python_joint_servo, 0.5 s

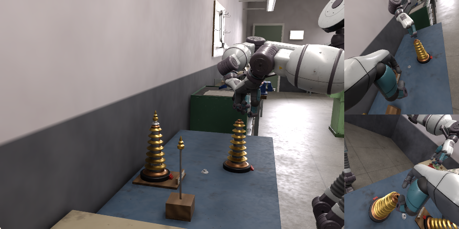R joints 123 23 -105 104 129 -50 -56, 544 144 287, -2 3 -100, -50 87 3, 14, tips 24 34 133, 26 82 135, 9 54 92. L joints 137 100 -108 116 113 -67 -40, 506 485 344, 2 -3 -100, -59 80 -3, 14, tips 24 -34 133, 26 -82 135, 9 -54 93. Torso joints 484. Base. Camera 464 1707 603, 26 -94 -21, -96 -26 1
right.servo_j([2.141, 0.402, -1.839, 1.816, 2.249, -0.881, -0.978])
right.gripper.move(0.014)
right.move_thumb(0.024, 0.034, 0.133)
right.move_index(0.026, 0.082, 0.135)
right.move_middle(0.009, 0.054, 0.092)
left.servo_j([2.399, 1.737, -1.881, 2.021, 1.979, -1.173, -0.696])
left.gripper.move(0.014)
left.move_thumb(0.024, -0.034, 0.133)
left.move_index(0.026, -0.082, 0.135)
left.move_middle(0.009, -0.054, 0.093)
torso.move(0.484)
base.move(0.000, 0.000, 0.000)

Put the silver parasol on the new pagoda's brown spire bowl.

right.servo_j([2.140, 0.392, -1.830, 1.796, 2.256, -0.895, -0.981])
right.gripper.move(0.012)
right.move_thumb(0.024, 0.036, 0.133)
right.move_index(0.026, 0.081, 0.135)
right.move_middle(0.009, 0.055, 0.092)
left.servo_j([2.400, 1.737, -1.880, 2.020, 1.980, -1.174, -0.697])
left.gripper.move(0.015)
left.move_thumb(0.024, -0.033, 0.133)
